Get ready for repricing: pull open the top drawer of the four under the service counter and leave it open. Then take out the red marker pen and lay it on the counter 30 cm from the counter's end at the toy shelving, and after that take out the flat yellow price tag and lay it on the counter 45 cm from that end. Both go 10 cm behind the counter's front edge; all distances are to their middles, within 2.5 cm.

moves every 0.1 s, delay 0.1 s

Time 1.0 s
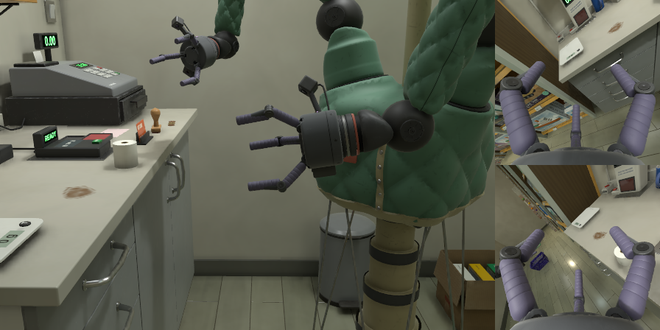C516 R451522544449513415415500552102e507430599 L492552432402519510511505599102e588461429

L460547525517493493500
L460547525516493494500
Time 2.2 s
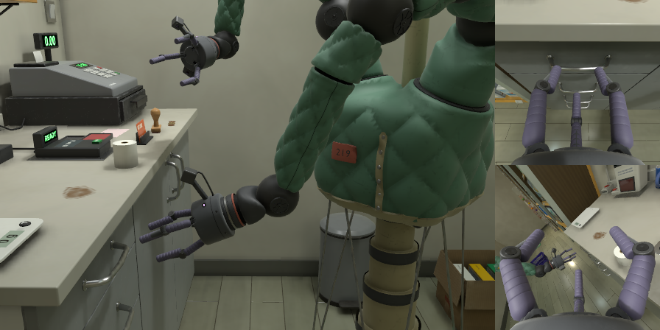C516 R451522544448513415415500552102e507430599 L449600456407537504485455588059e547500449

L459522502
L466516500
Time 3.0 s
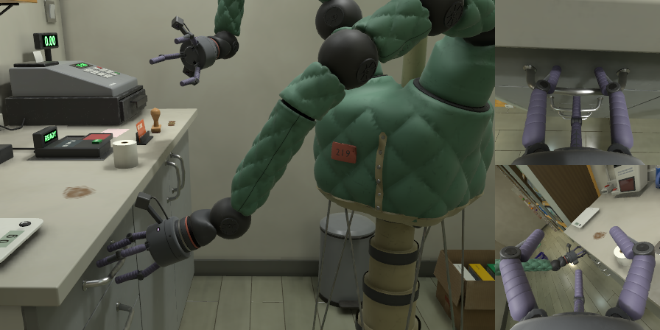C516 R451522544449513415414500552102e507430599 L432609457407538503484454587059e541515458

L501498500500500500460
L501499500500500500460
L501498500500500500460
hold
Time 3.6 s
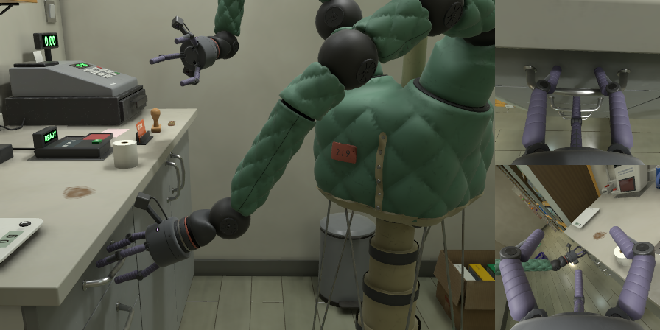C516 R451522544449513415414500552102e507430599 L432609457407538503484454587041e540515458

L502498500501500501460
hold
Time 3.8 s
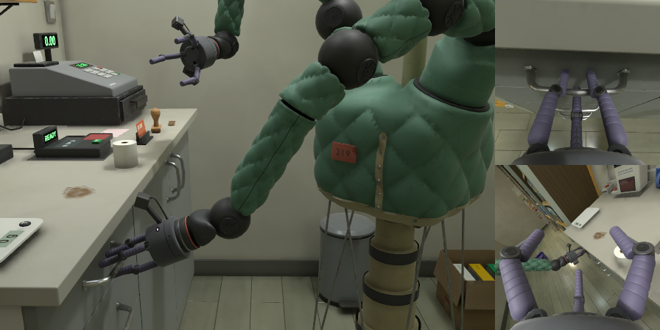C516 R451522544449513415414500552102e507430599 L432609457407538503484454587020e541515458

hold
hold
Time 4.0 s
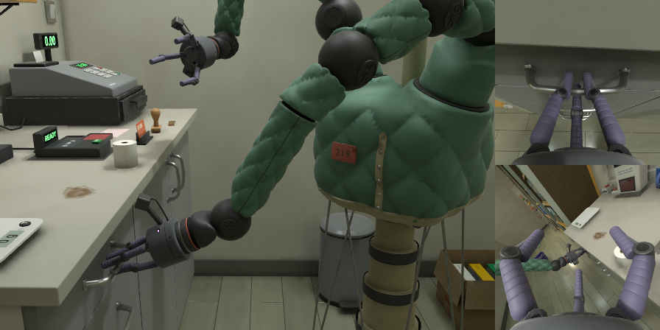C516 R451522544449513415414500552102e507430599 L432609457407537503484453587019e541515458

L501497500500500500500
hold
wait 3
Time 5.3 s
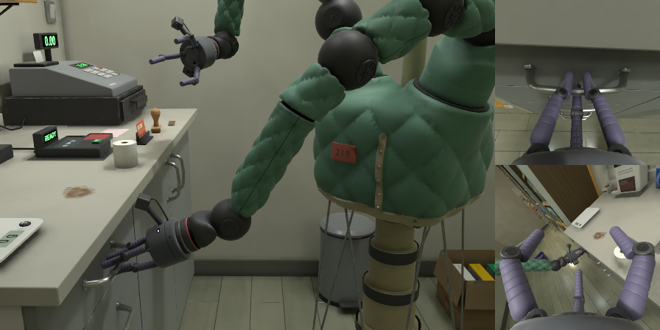C516 R451522544449514415414499552102e508430598 L433609457407537503484454587018e541515458

R510511464513494502500 L538495499
R514514454517492503500 L552496499
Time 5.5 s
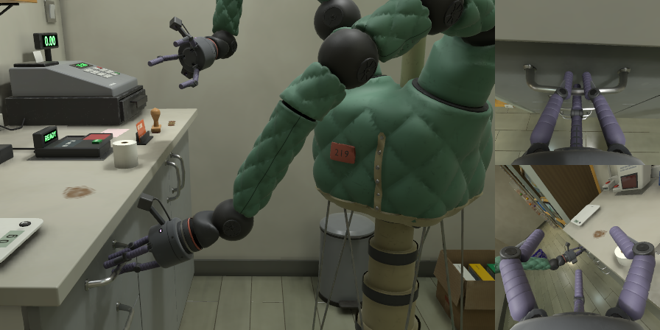C516 R451524539451519415413496549102e508429596 L436609457407537503485454587018e542513456

R516517448520491503500 L564496498
R514519445521490503500 L566496498
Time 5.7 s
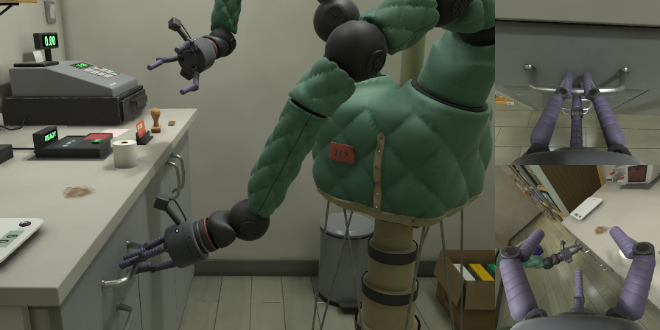C516 R453527530455527415411489543102e508427593 L447609456407537503484454587018e546510451

R512521445521490503500 L565496498
R511521445521490503500 L566496498
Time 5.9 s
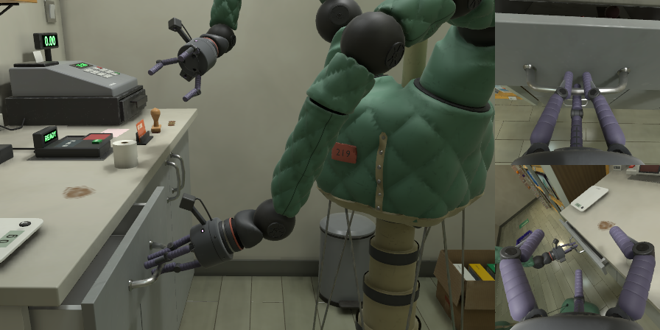C516 R455531520460537416408483536102e507427589 L458609456407537503484454587018e551507447

R512520445522490503500 L567496498
R514519445522490503460 L569496498
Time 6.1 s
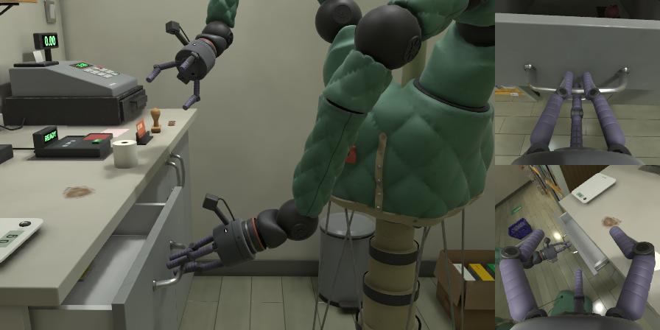C516 R456535511464546419407478529102e507426584 L468609455407537503484454587018e556505442

R514519445522490503460 L569496498
R513519445521490503460 L569496498
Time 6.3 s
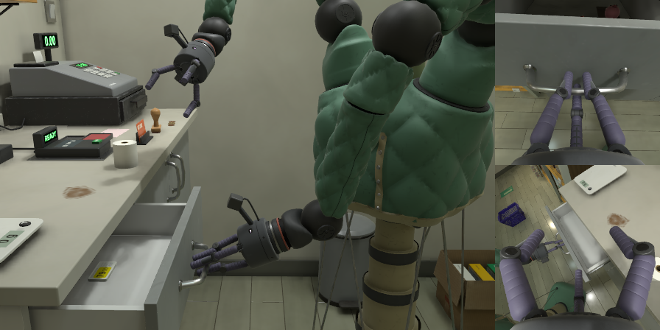C516 R458538502468556423406473520101e506426579 L480609455407537503484454587018e562504438

R512520445521490503500 L569496498
R512519445521490503460 L569496498
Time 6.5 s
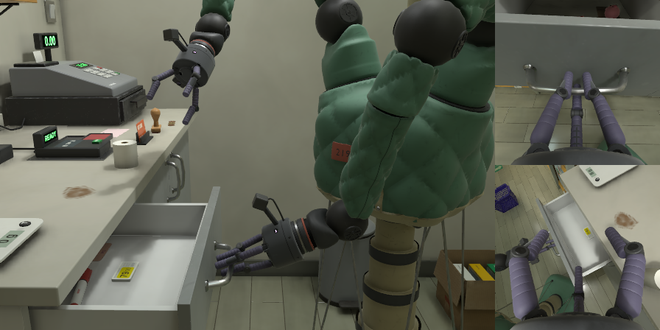C516 R460542493471564429405470511074e505427573 L491609455407537503485454587018e570504433

R512519446521490504500 L568496498e552501471
R513518447521490503500 L568496498e555503472
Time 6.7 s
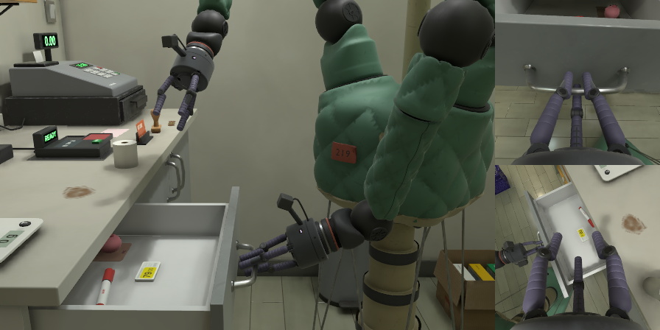C516 R461546484474572436405467501052e504429566 L502609454407537503485454587018e578505429

R514518447521490503500 L568496498
R513517447521491503500 L568496498
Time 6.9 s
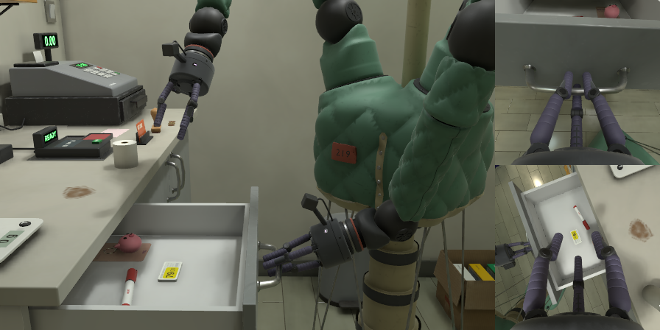C516 R463549475477579444406467492052e505433558 L513609454407537504485454587018e587506424

R513518447520491503500e504529448 L568496498
R512518449520491504500 L568496498
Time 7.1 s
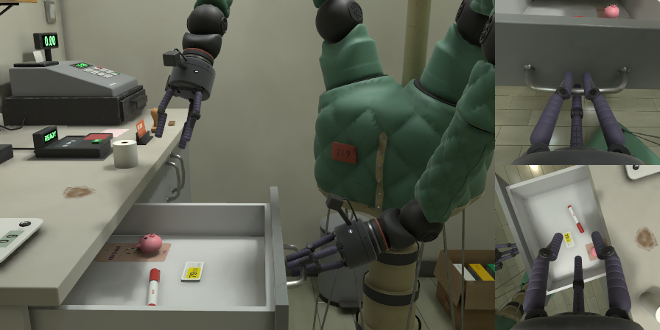C516 R465553463479587455408467480052e507439550 L527609454407537504485454587018e599507421

R510517453519491503500 L563496498
R508514458516492503500 L556496498
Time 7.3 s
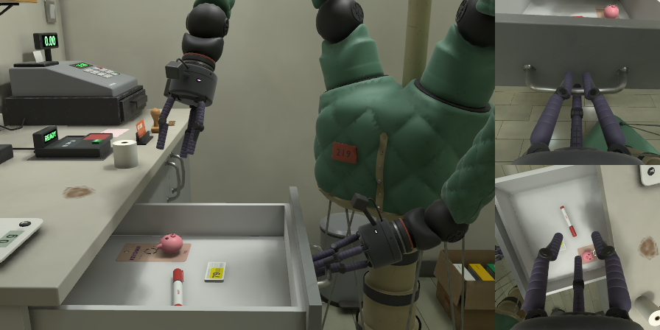C516 R467556455479591464409468472052e505442541 L537609453407537504485454587018e611507419

R506510468512494502500 L543496498
R505507477509496502500 L532496498
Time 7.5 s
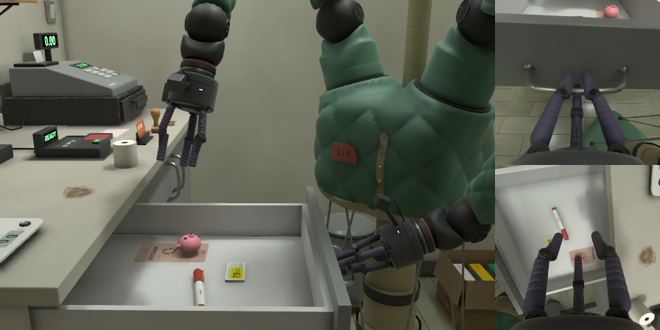C516 R468558449480593470411470466052e505445533 L544609453407537504485453587018e620508418

R503503487505497501500 L519496499
R501501494 L510496499
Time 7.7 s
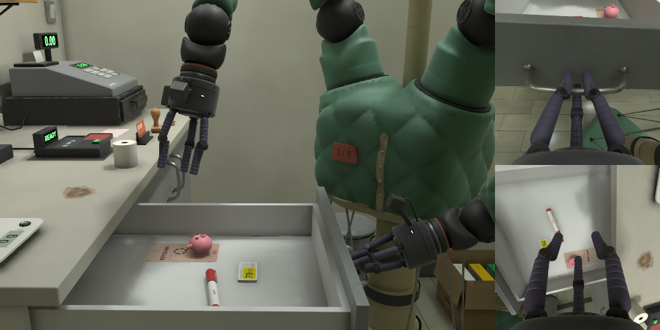C516 R468559447480594472411470464052e505447529 L547609453407537504485453587018e624508418

hold
R500499501500500500500
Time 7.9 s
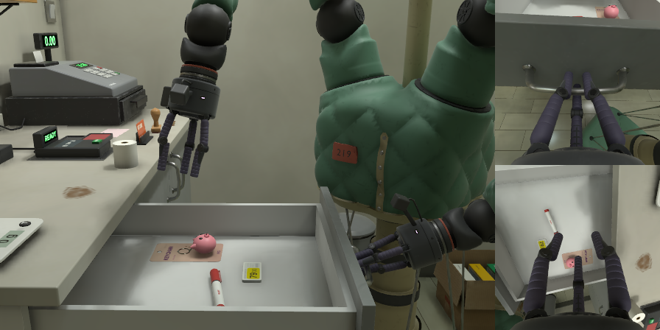C516 R468559447480594473412470464052e505447528 L548609453407537504485453587018e625508418

hold
hold
hold
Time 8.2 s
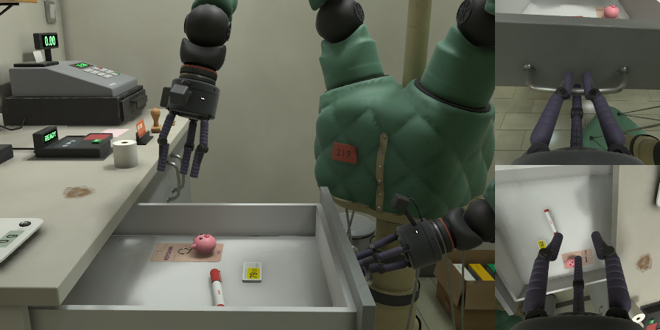C516 R468559447480594473412470464052e505447528 L548609453407537504485453587018e625508418

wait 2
R501497503
hold
R501497503
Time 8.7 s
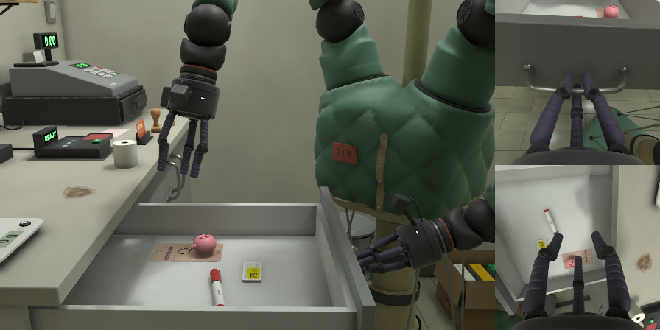C516 R468559447480594473412470464052e505447528 L548609453407537504485453587018e625508418

hold
hold
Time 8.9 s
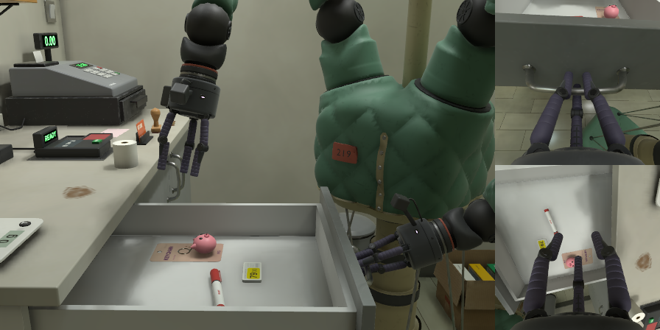C516 R468559447480594473412470464052e505446528 L548609453407537504485453587018e625508418

R511505500501502501500 L502496499500499500537
R522512499502504501500
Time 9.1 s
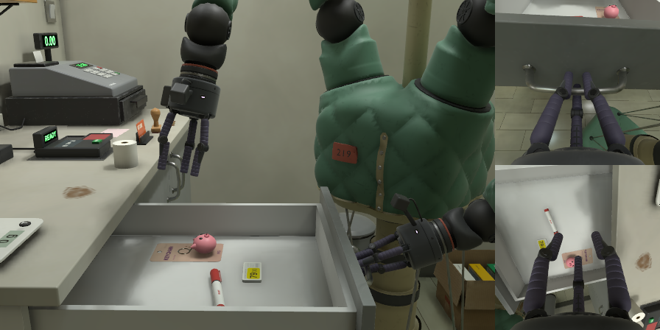C516 R468559447479594473412470464052e505447528 L548609453407537504485453587018e625508418

R538521498503507501500
R547526496504509502500
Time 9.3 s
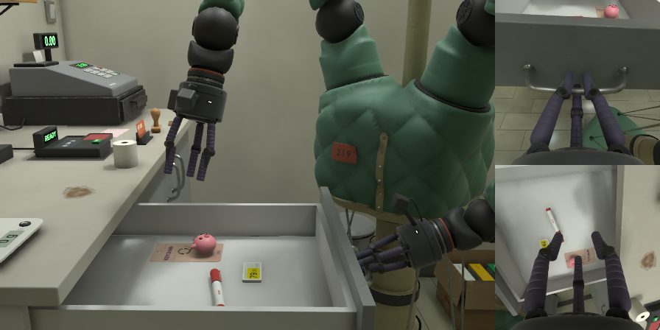C516 R474562447478594475411471466052e507448526 L548609452407537504485454587022e625508418

R553532496505511502500
R554537495506511502500 L502499503
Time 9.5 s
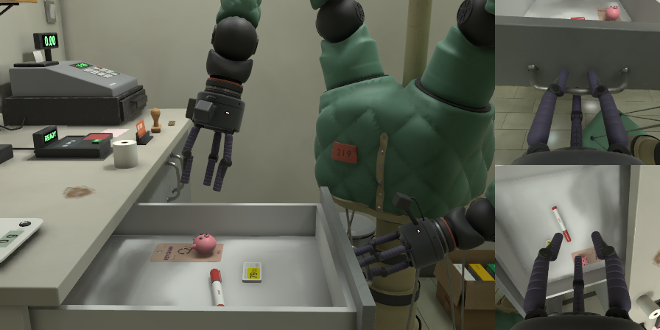C516 R483567446476595479409470471052e511451522 L548608452407537503485454587053e625507418

R545544496506512502500 L509495502
R534550497506513503500e520542466 L519489502
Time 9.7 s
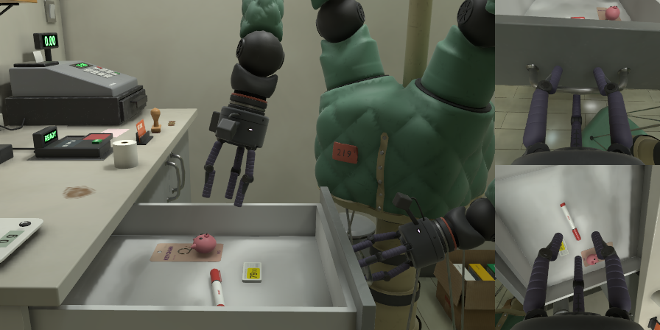C516 R491574444474595485408470476052e516456517 L549608452407537503484453587056e626507418

R517551498506512503500e513547470 L531482501
R505547499505510502500 L539478501
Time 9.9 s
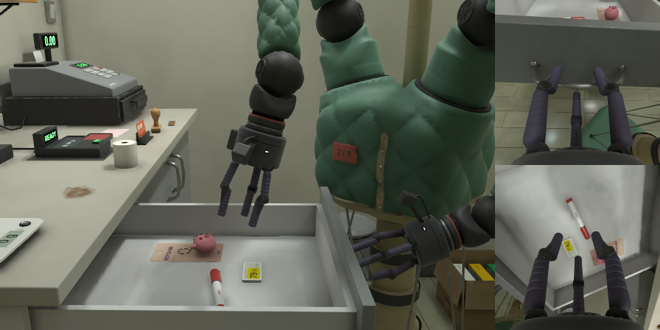C516 R495584444471595491406470482052e518463511 L553606452407537503484453587056e631505419

R496537500503508501500 L540477501
R493526501502505501500 L537479501
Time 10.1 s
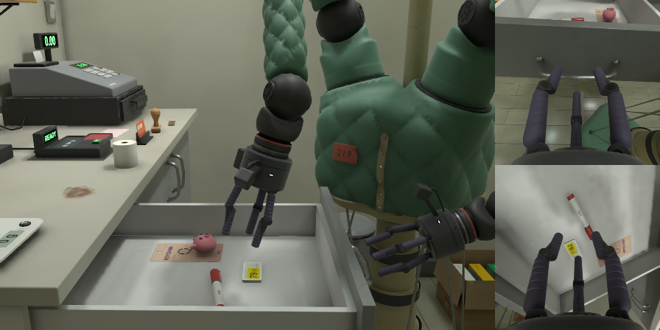C516 R495591443470595495406469486052e518470508 L560602452407537503484453587056e639501420

R494514501501503501500 L529483501
L521487501
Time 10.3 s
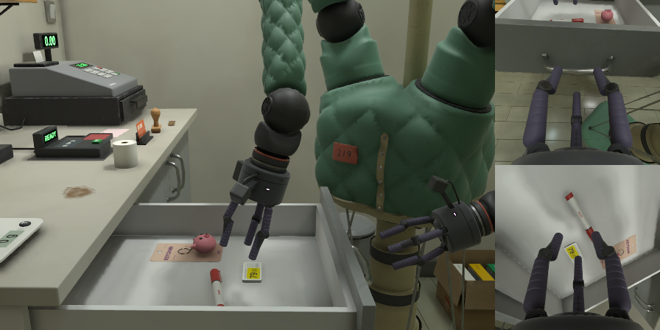C516 R494594443469595496406469488052e518473506 L566599452407537503484454587056e645497421

L512492501
hold
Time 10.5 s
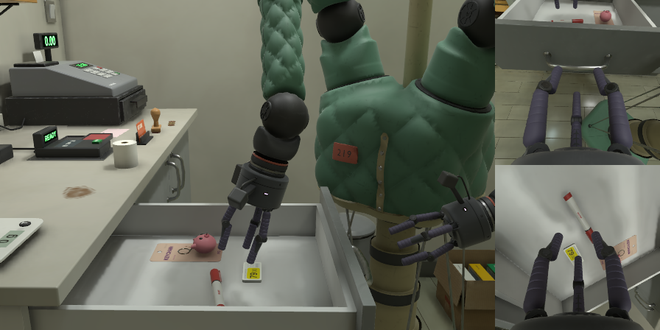C516 R493595443469595497406469488052e518474506 L569598451407537503484453587056e647496422

hold
hold
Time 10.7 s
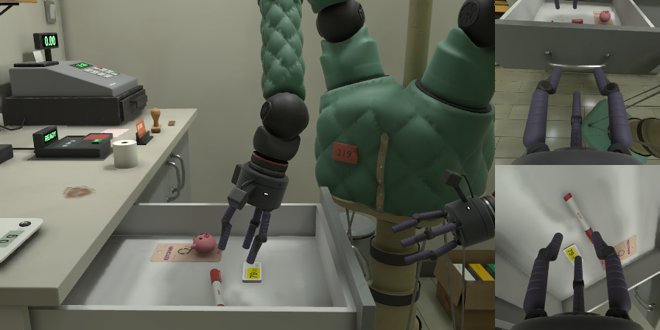C516 R493595443469595496406469488052e518474506 L569598452407537503484453587056e648495422

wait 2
L500499502
hold
L499500502
hold
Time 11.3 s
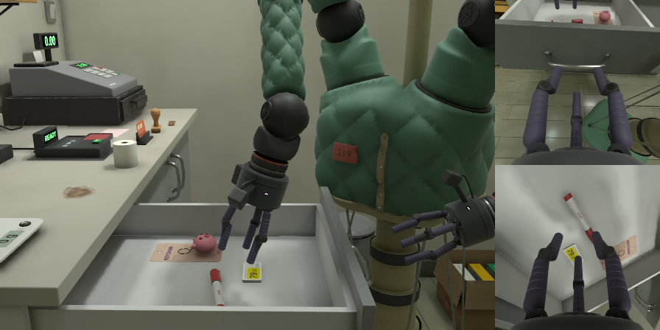C516 R493595443469595496406469488052e518474506 L569598452407537503484453587056e648496422

hold
hold
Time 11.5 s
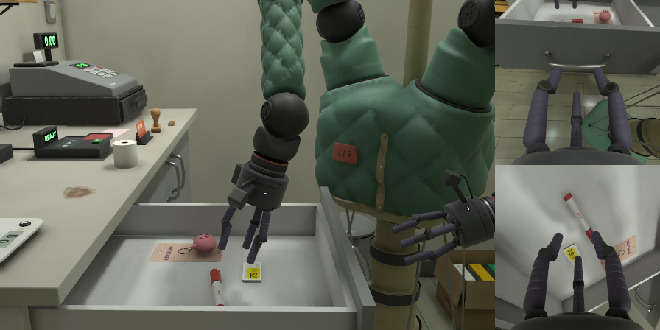C516 R493595443469595496406469488052e518474506 L568598452407537503484453587056e647496422

R494509501
R489520500
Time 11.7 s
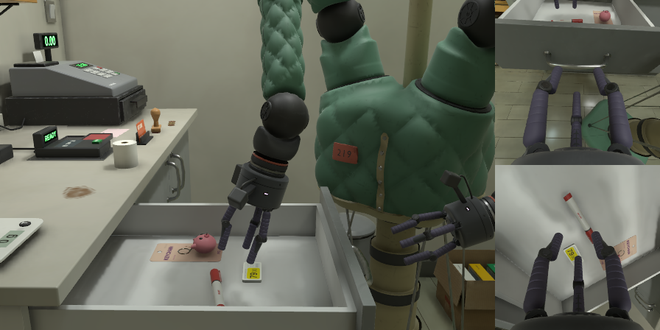C516 R493595443469595496406469488052e518474506 L568598452407537503484453587056e647496422

R484531500
R483534500499499500500 L500498501
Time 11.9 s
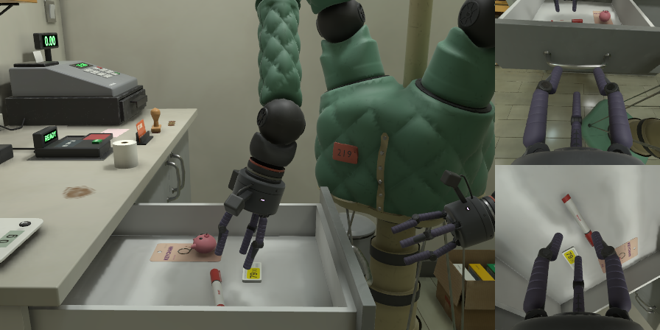C516 R490600443469595497406469488052e516478505 L568598452407537503484453587056e647496422

R485531500
R488527500499499500500
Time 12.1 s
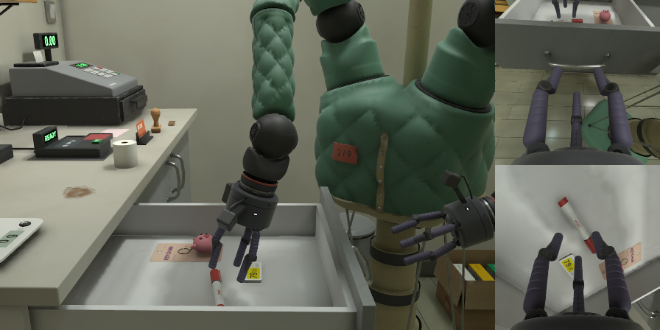C516 R488606443469595496406469487052e514483504 L568598452407537503484453587056e647496422

R491522500
R493518500
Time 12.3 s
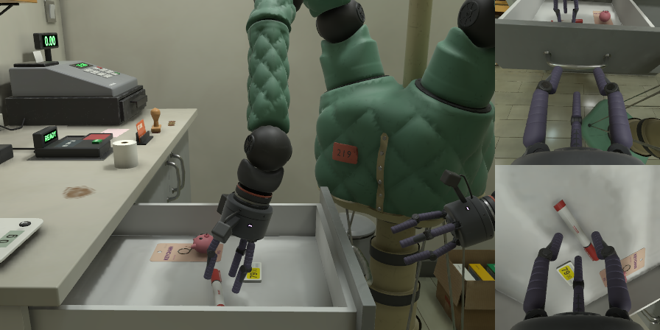C516 R486611443469595496406469487052e513487503 L569598452407537503484453587056e647496422

R495511500
hold
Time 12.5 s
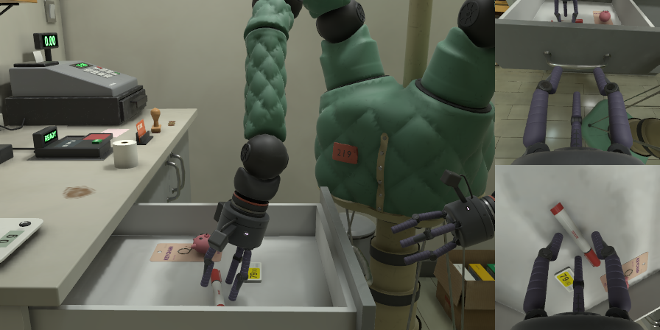C516 R485613442469595496406469487052e513490503 L569598452407537503484453587056e648496422

hold
R500501501500500500460
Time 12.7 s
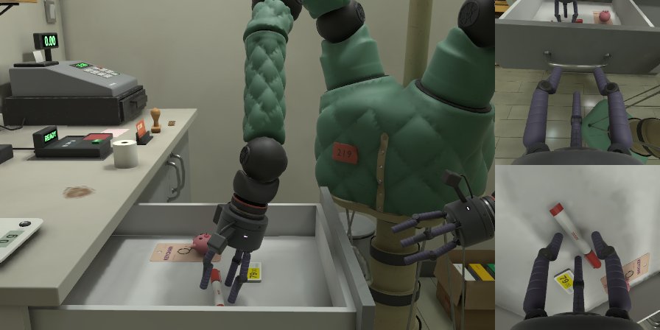C516 R485613442469595496406469487052e513490503 L569598452407537503484453587056e648496422

R500501501500500500460
R500501501500500500460
hold
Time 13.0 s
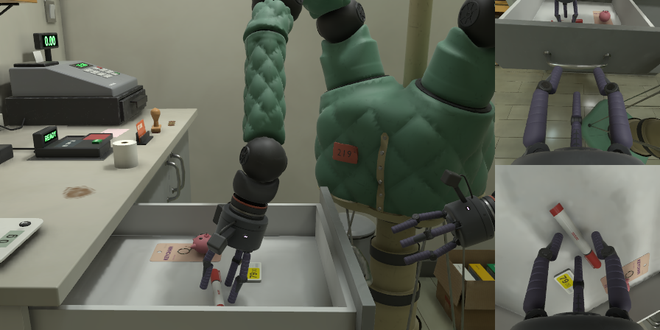C516 R485613442470595496406469487052e512490502 L569598452407537503484453587056e647496422

hold
R499501501500500501460
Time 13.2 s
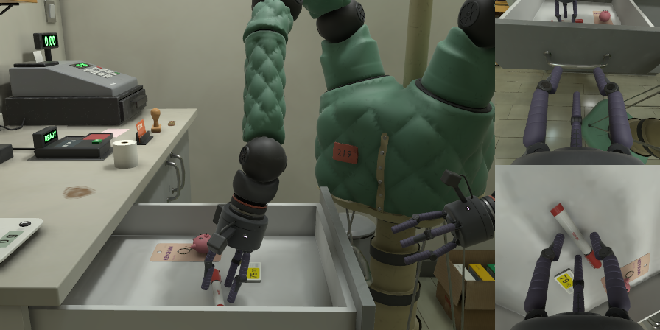C516 R485613442470595496406470487032e512490502 L569598452407537503484453587056e647496422

hold
hold
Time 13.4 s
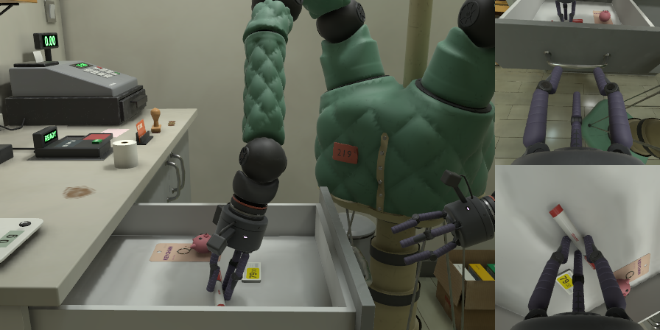C516 R485614442469595496406469487026e513490502 L568598452407537503484453587056e647496422

R503495502
R506487503
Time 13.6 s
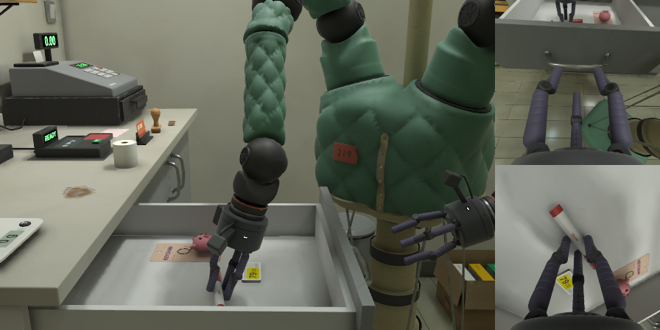C516 R485614442469595496406469487025e513490502 L569598452407537503484453587056e647496422

R510476503
R514464503
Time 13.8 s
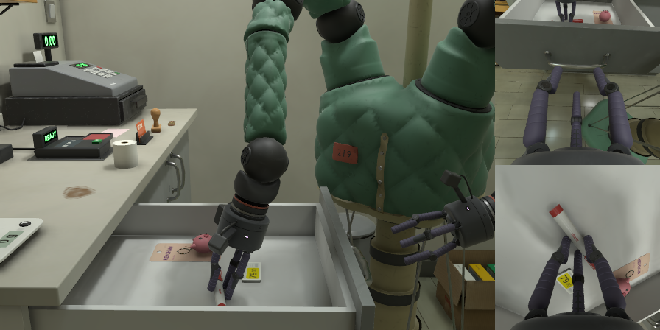C516 R486611442469595496406469487025e513487503 L568598452407537503484453587056e647496422

R516461503
R516462503
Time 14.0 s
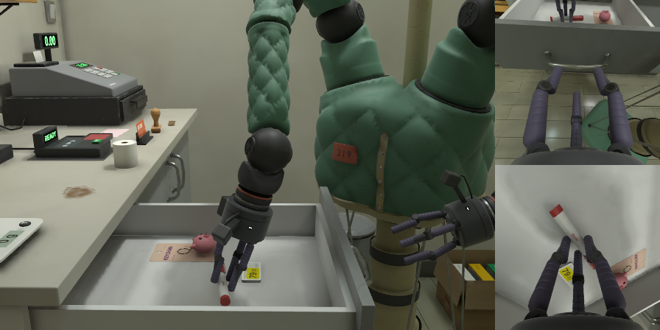C516 R488606443469595496406469487025e515481504 L568598452407537503485453587056e648496422

R513468503500500499500
R510475503e507484506
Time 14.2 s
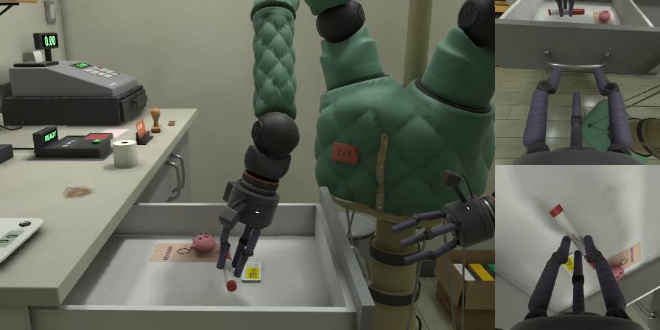C516 R491600443469595496406469487025e516477505 L569598452407537503485453587056e648496422

R506483502e504489504
Re503497502
